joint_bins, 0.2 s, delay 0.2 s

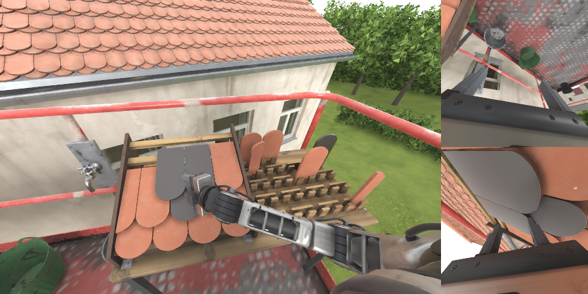R joints 17 28 -50 120 -7 -54 -32, 465 -37 177, 82 37 -44, -49 6 -87, 52. L joints 12 109 6 120 94 -88 49, 365 425 401, 29 25 -93, -36 92 13, 110. Torso joints 472. Base. Head -21 37. Camera 121 -30 591, 74 -28 -61, -35 -94 0

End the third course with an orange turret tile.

144 163 133 126 189 140 112 122 128 128 128 128 128 128 128 255 128 128 128 128 128 128
